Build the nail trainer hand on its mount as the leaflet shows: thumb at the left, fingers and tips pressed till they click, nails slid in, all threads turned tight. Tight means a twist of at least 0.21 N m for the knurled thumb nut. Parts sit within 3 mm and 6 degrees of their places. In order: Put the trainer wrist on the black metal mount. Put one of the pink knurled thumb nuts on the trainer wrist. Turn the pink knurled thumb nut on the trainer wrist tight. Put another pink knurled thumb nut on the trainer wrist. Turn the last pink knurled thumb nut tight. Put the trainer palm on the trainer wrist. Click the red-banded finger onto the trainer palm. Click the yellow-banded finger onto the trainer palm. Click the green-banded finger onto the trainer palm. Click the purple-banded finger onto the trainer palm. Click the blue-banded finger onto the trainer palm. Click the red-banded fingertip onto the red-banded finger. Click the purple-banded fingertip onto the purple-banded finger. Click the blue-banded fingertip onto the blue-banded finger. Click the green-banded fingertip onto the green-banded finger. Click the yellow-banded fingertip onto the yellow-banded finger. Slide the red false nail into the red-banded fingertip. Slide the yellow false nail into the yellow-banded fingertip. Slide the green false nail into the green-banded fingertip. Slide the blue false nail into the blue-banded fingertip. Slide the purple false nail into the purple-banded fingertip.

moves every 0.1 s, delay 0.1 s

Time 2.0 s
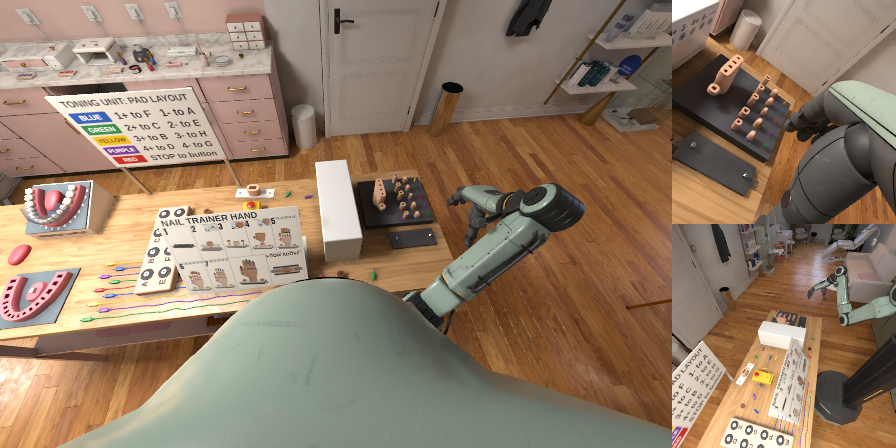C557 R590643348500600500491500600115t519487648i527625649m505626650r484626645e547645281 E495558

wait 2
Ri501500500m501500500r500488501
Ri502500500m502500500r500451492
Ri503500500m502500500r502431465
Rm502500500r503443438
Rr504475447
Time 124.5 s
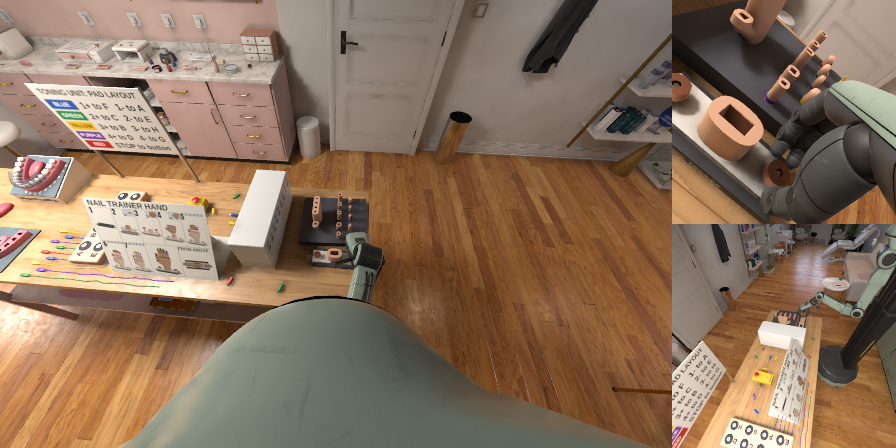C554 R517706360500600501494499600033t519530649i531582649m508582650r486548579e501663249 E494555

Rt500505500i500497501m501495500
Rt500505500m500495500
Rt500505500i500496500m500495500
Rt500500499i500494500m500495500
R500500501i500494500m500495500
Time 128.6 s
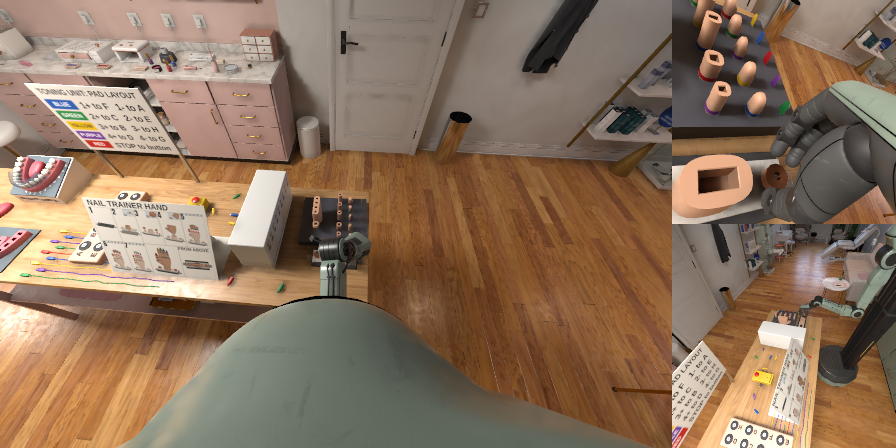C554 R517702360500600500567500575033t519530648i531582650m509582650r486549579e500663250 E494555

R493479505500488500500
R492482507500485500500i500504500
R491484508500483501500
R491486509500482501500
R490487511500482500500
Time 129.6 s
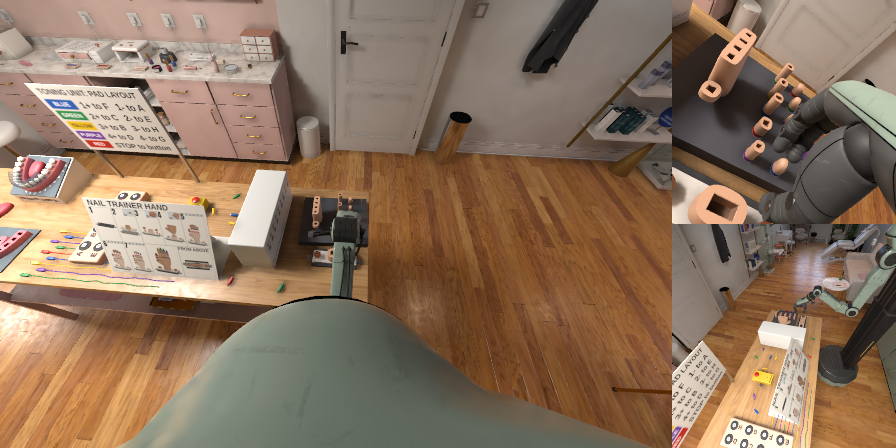C554 R507686371500600500511500599045t519524648i530589650m509588650r486549580e501662261 E494555

R491492515500483500500
R491493516500482501500
R491493516500482501500
R491493516500482500500
R491494516500483500500
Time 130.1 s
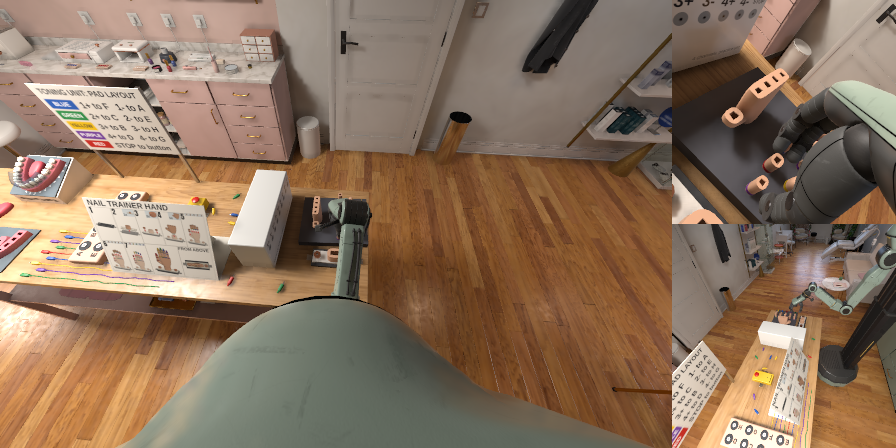C554 R501681380500600500476500597045t519524648i530589650m509588650r486549580e503660273 E494555

R491494516501483501500
R491494516501482501500
R492494517500482500500
R491495517500483500500
R490495516500483501500
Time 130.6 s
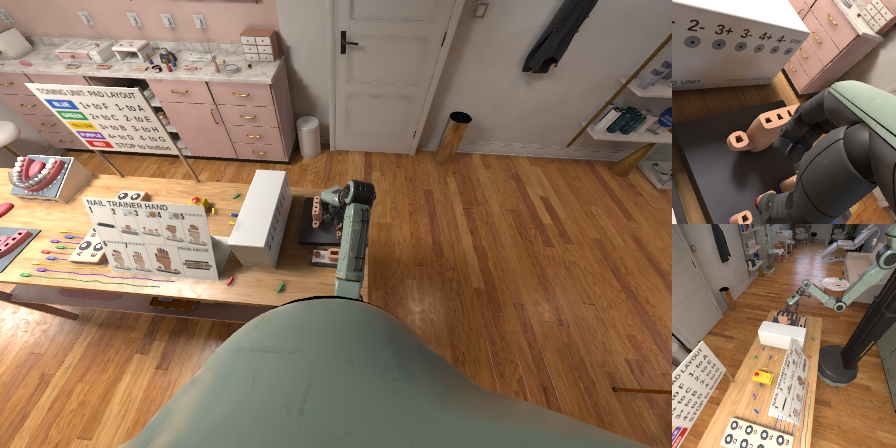C554 R497678389501600500445500583045t519524648i530589650m509588650r486549580e506655286 E494555

R490495516500482501500
R491495516500482500500
R490495516500482500500
R490495515500482501500
R489495515500483501500
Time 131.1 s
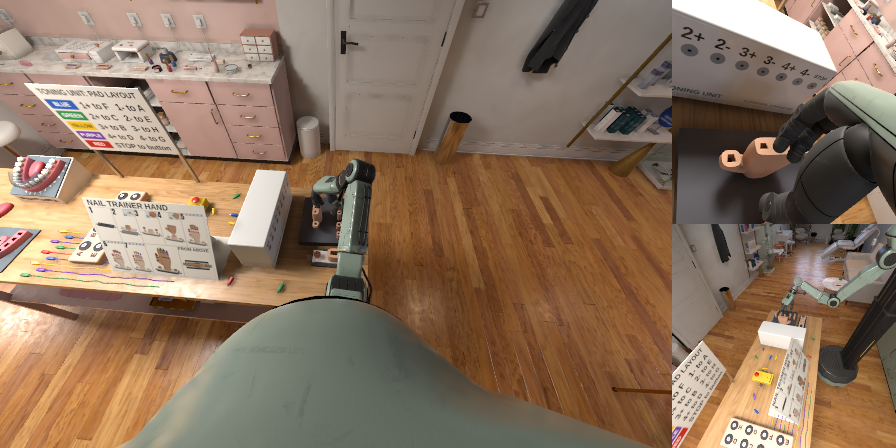C554 R491676398500600500419500559045t519524648i530589650m509588650r486549580e508647302 E494555

R489496515500483500500
R488496515500483500500
R487496514500482500500
R486497513501482500500
R485499511501485501500
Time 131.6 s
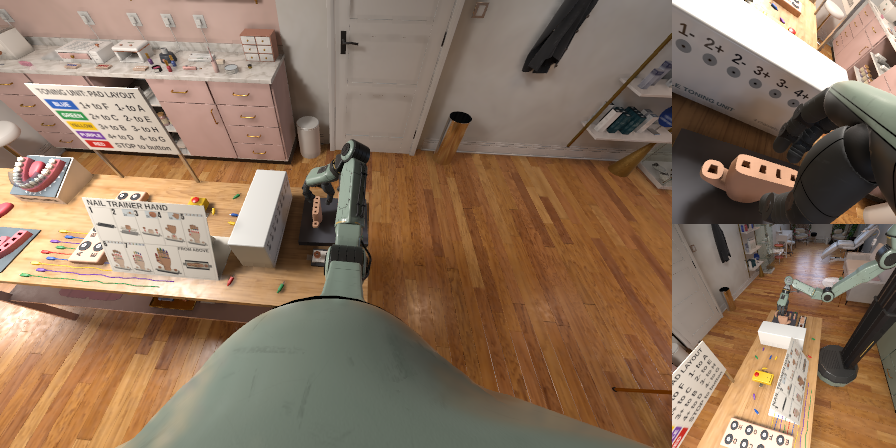C554 R484674406500600500404500528045t519524648i530589650m509588650r486549580e507635317 E494555

R485503509500488500500
R489509505500492500500
R494514502500496500500
R498511501
hold
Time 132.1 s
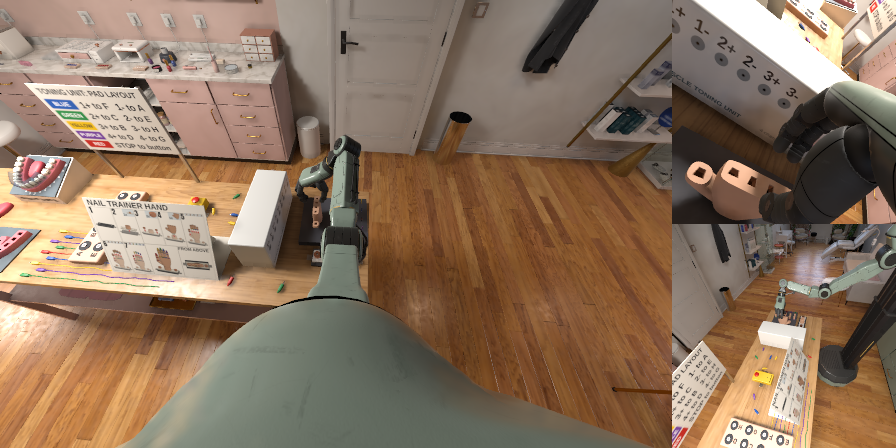C554 R478678409500600499401500512045t519524648i530589650m509588650r486549580e505626325 E494555

hold
hold
R500492499500498500500
R502486498500497500500
R505490496500496500500
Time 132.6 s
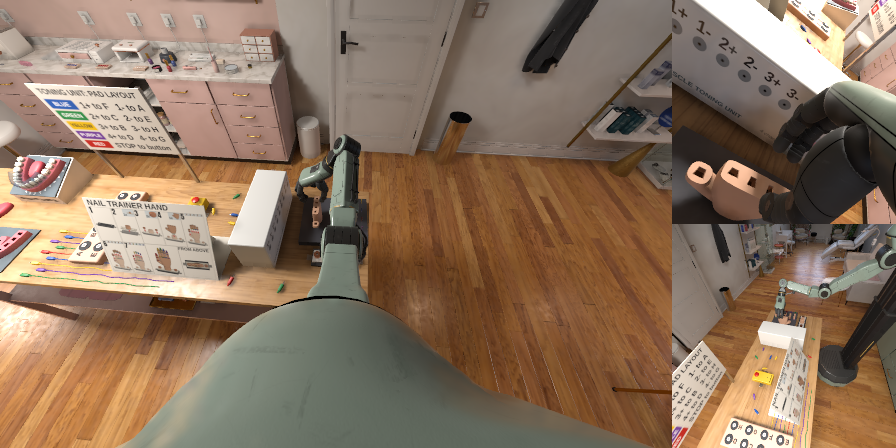C554 R478676409500600500401500510045t519524648i530589650m509588650r486549580e505626325 E494555

R507501494500496500500
R505514495500496500500
R503524497500497500500
R501526499500498500500
R500522500
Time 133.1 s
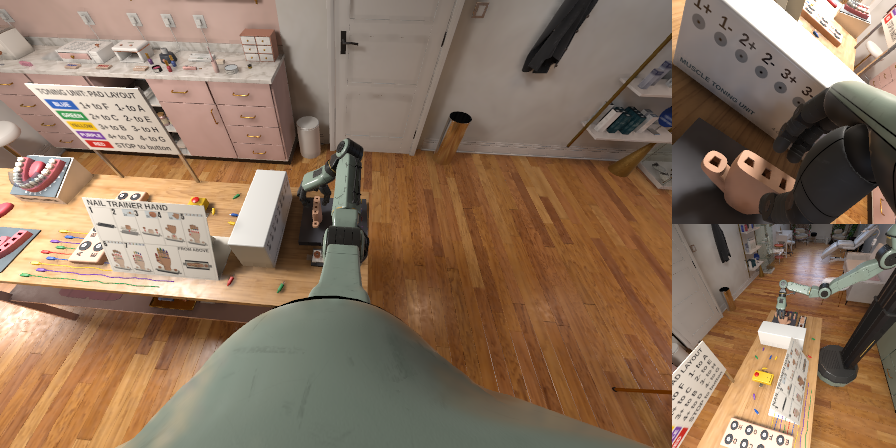C554 R481682407500600500400500503045t519524648i530589650m509588650r486549580e506626325 E494555

R500512500
hold
hold
R500500500
R500501500t501502500i500499500m500498500
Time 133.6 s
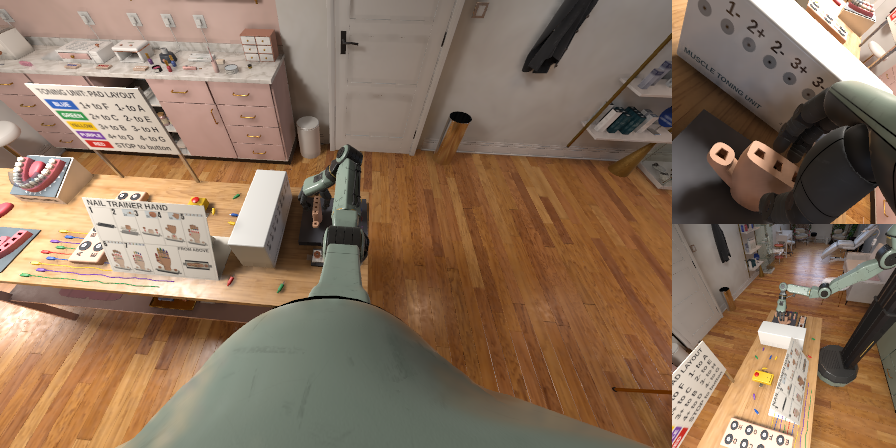C554 R481686407500600500400500503045t519524648i530589650m509588650r486549580e506626325 E494555

Rt501505500i500496500m500495500
hold
Rt500504500i500496500m500495500
Rt500503500i500496500m500495500
Rt500503500i500496500m500495500
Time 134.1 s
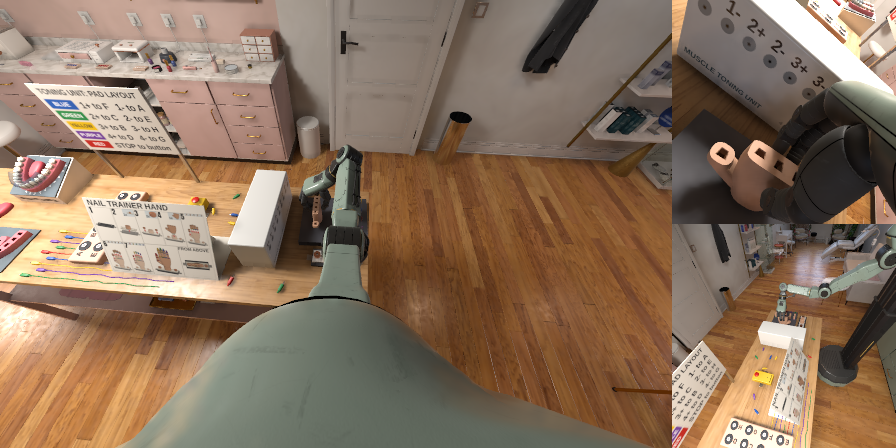C554 R481687407500600500400500503035t520529648i530584650m509582650r486549580e506626325 E494555

Rt500503500i500496500m500495500
Rt500503500i500496500m500495500
Rt500503500i500496500m499500500
Rt500504500i500496500
Ri500495500
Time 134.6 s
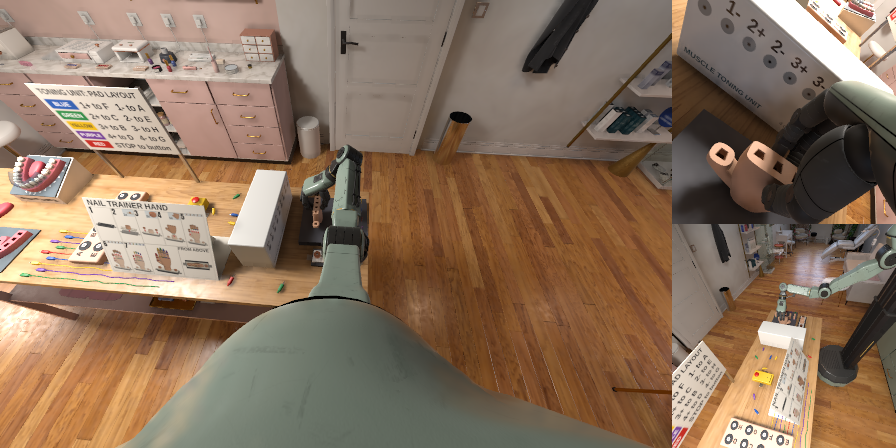C554 R481687407500600500400500503025t520533649i530578650m508578650r486549580e506626325 E494555

Rt500503499i500498499m500497499
Rt501512497i499494498m500492498r500500497
Rt502521494i498490497m500489496r500500496
R500497500t502524492i498489496m500489495
R500486500t502524492i499488496m500488495r500500497
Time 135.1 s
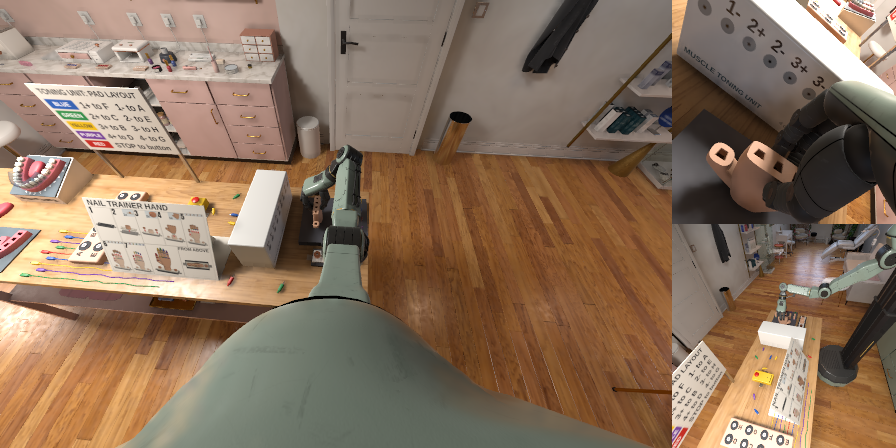C554 R481687407500600500400500503021t520536648i530576650m508576650r486549577e506626325 E494555

R500474499500501500500t502524492r500500497
R502472496500504500500r500500497
R504479491500507500500r500501497
R505487486500512500500
R506493482499516500500r500501497
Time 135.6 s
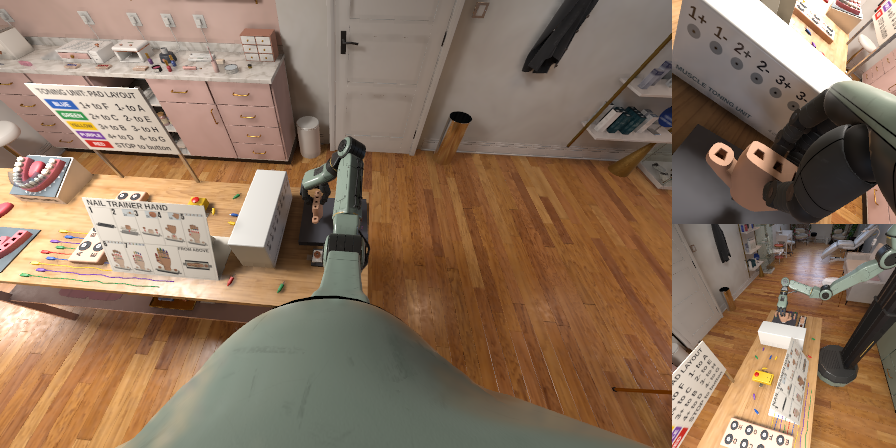C554 R482675404500600500401500511020t520536648i531576649m509576649r486549572e506630322 E494555

R507496482499518501500
R507497482500519501500r500501497
R507497482500519500500
R506497482499519500500
R506497482500518500500
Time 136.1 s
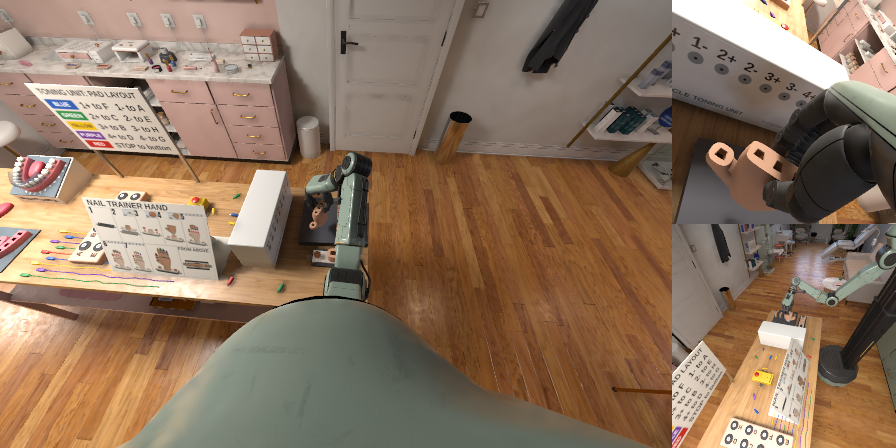C554 R486673394500600500411499546020t520536648i531576649m509576649r486551568e507644306 E494555

R506497482500518500500
R506496482499519500500
R506496482499519500500
R506496483500518499500
R507496483500518499500
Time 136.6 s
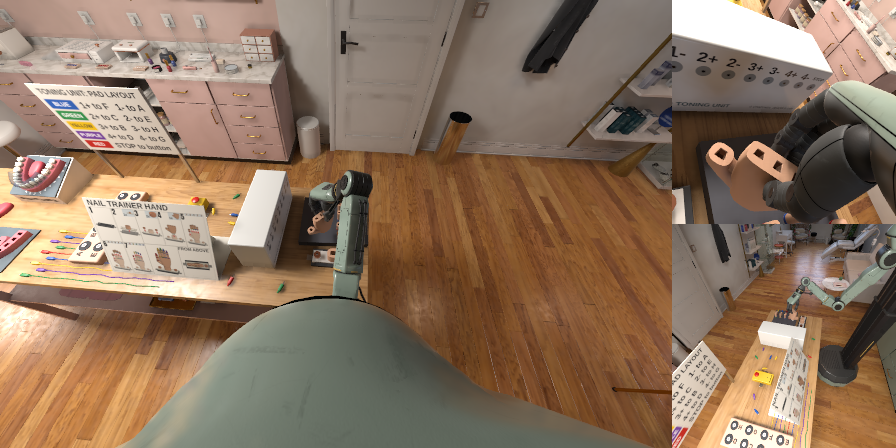C554 R490671384499600500433499575020t520536648i531576649m509576649r486551568e505653290 E494555

R506495483500519500500
R506495483500519500500
R507495483499518500500
R507495483499518500500
R506494483500519499500
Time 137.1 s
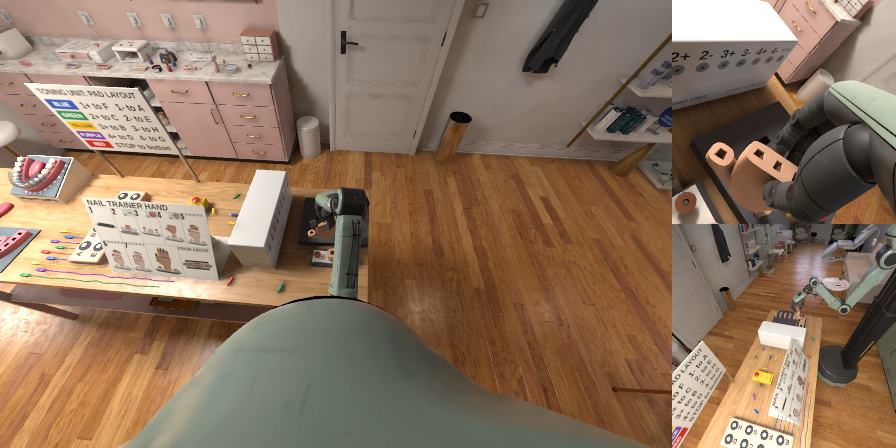C554 R493669375499600500464500593020t520536648i531576649m509576649r486551568e503659278 E494555

R506494483500519499500
R507494483499518500500
R507496483499518500500
R507499484500515499500t503524492r500501499
R506503486500512499500
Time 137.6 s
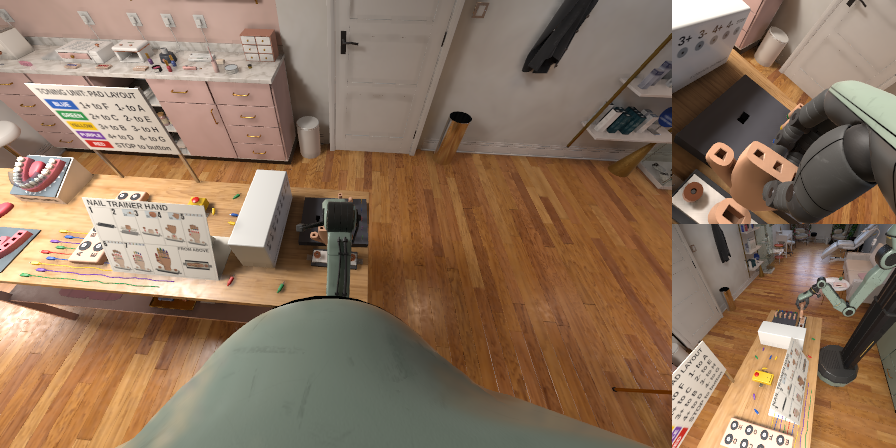C554 R497666365499600500499500600020t520536648i531576649m509576649r486551568e501661267 E494555

R504511490499507500500
R502516495499503500500
R501512499
hold
R500500500
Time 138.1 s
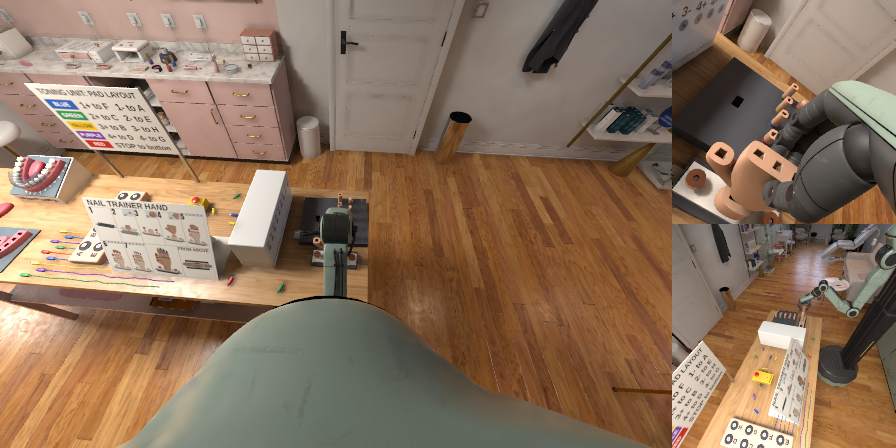C554 R499672362500600500509500600020t521536648i531576649m509576649r486552567e500662260 E494555

hold
hold
R500502500
R500505499500500499500
R500507499
R500506499
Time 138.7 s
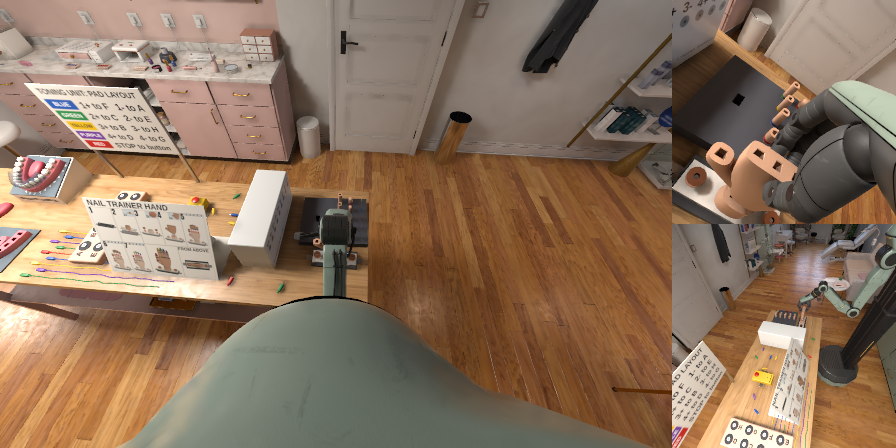C554 R499674361501600500509500600020t521536648i531576649m509576649r486552567e500663259 E494555

R500503500
hold
hold
hold
R500503500
R500508500
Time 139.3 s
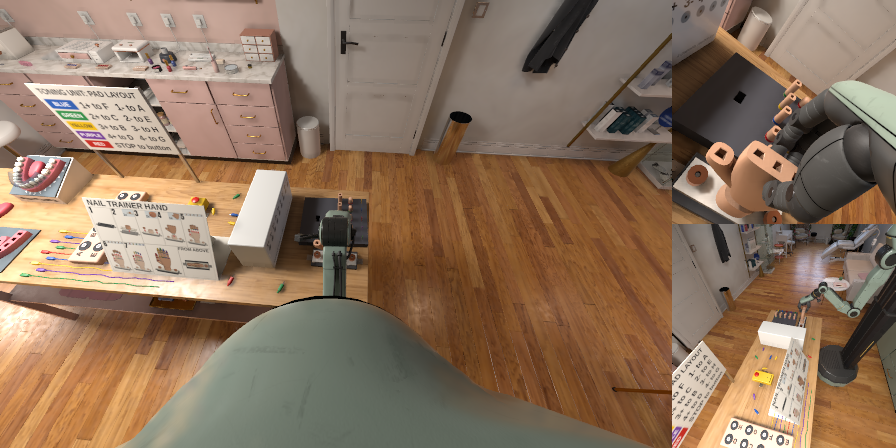C554 R499675362501600500509500600020t521536648i531576649m509576649r486552567e500663258 E494555

R500508499
R500506500
R500504500
R500502500
R500501500
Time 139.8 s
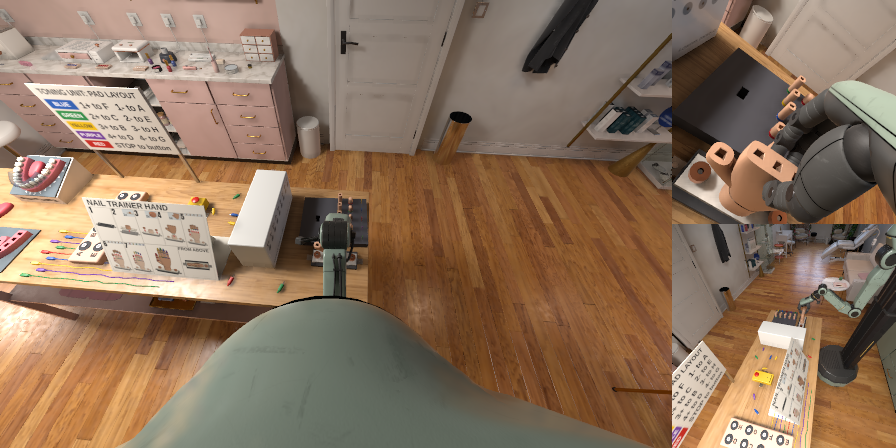C554 R499679362501600500509500600020t521536648i531576649m509576649r486552567e500663256 E494555

hold
hold
hold
Rt502513497i499494499m499494498
Rt501500500i500499500m500499500
Rt500499500i500501500m500501500
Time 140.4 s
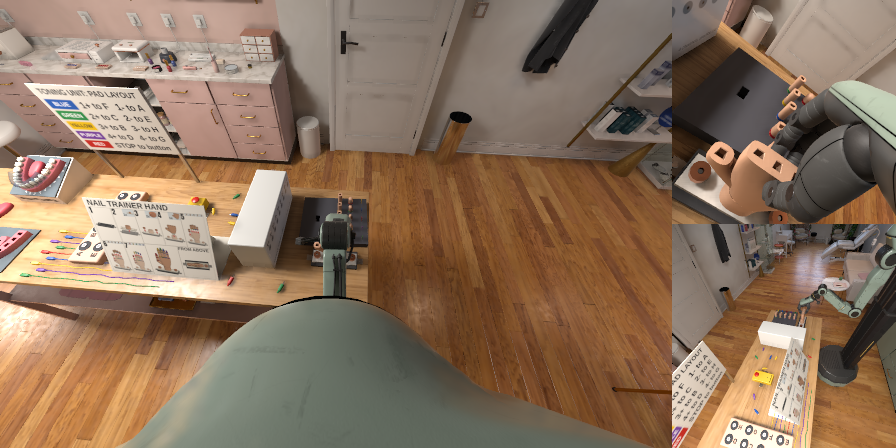C554 R499679362501600500509500600021t521536649i531576650m509576650r486552567e500663256 E494555

hold
Rt499500500i500501500m500501500
Ri500501500m500501500
Rt500496499i500504499m500505499
Rm500504499
Rt500497500i500503500m500503500r500499502
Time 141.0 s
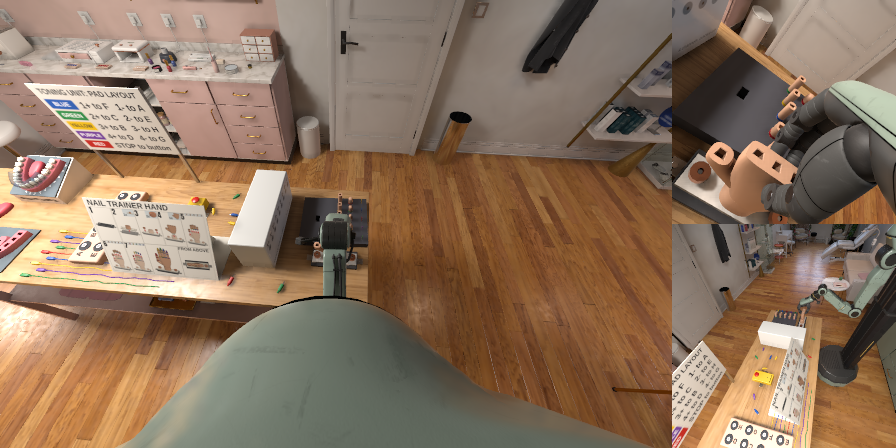C554 R499679362501600500509500600029t521532648i531580649m509580649r486552567e500663256 E494555

Rr500497507
R500495500t499499501r500497508
R500485499m499501500r500498508
R500478499i499501500r500500505
R500477500r500500504
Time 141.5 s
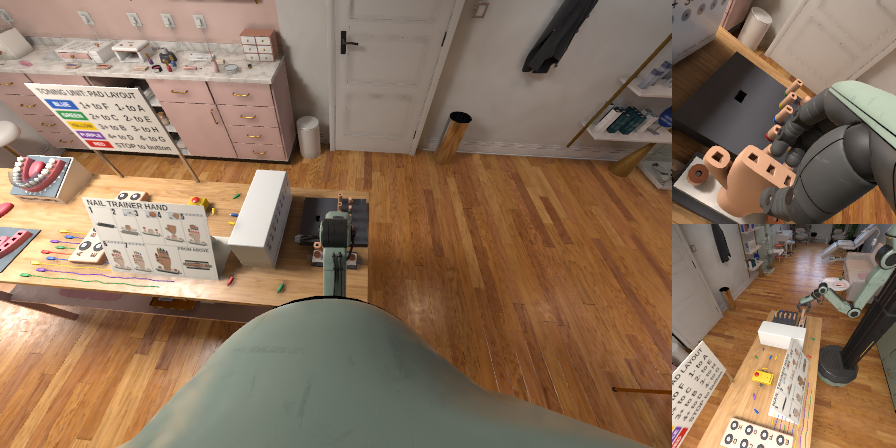C554 R499675361501600500509500600034t520529649i531582650m508583650r487548577e500663257 E494555

R500482501
R500491500
hold
R500500500
hold
Rt500499500i500502501m500499500
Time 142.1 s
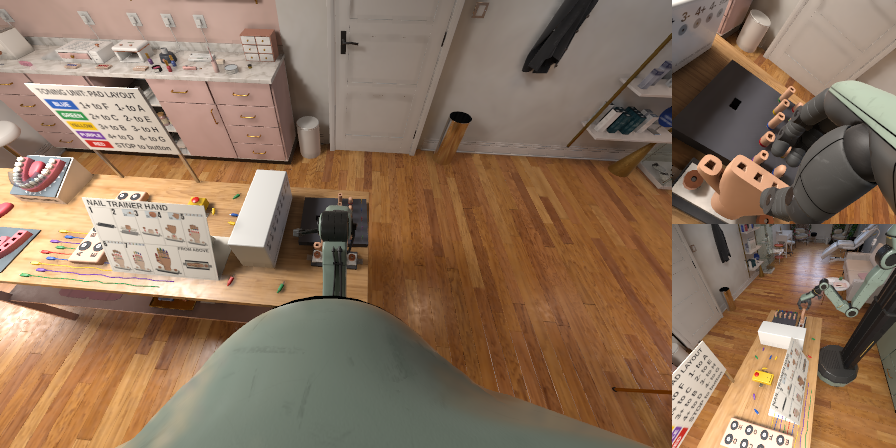C554 R499669361501600500509500600035t520529649i530583650m508583650r487548580e500662262 E494555

Rt499490502i498512503m499491495
Rt500476502i496526503m499478475
Rt500467500i494534499m500472453
Rt501470497i494527496m500482453
Rt500481497i493515496m501494474
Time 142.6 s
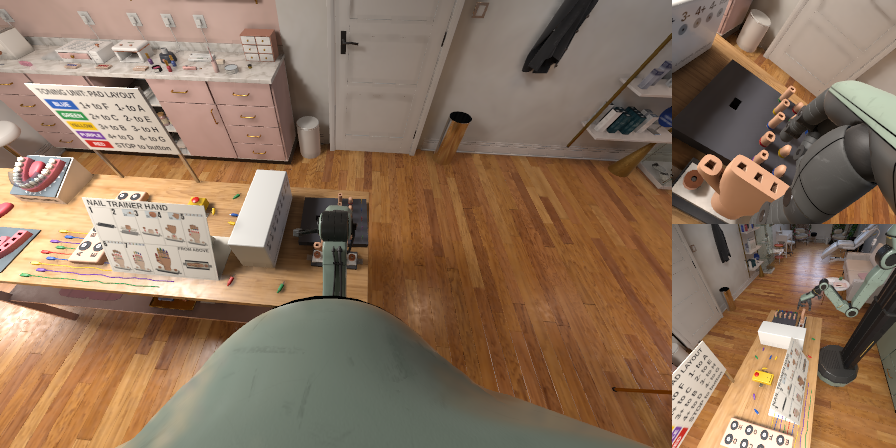C554 R499669361501600500509500600066t519500651i525616652m507555611r487548580e500662262 E494555

Rm501498490
Rm501500494
hold
R500497501500499500500t500504501i500496501
R500491504500497499500t500508501i500493501
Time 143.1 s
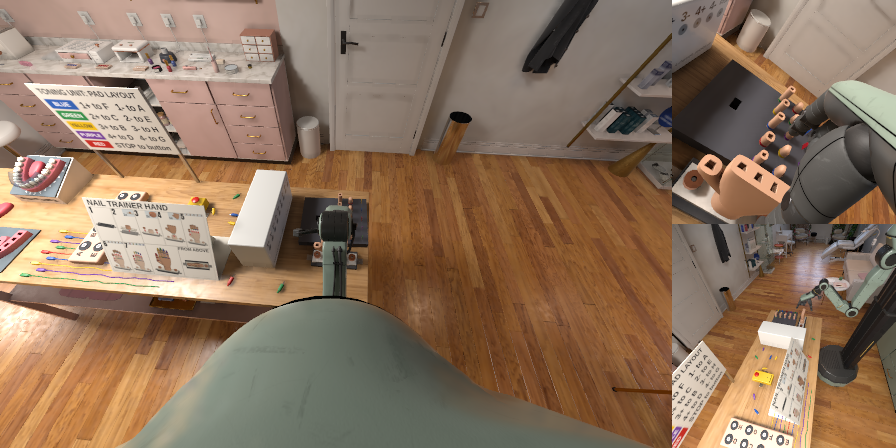C554 R499669361501600500508500600081t520487648i520623649m508553590r487548580e500662262 E494555

R500490507500495498500t500511501i500491501
R500493509500493497500t500511500i500493499
R500497511500492496500t500510500
R500501512501490495500t500510500
R500503513502489494500t500510500i500498499
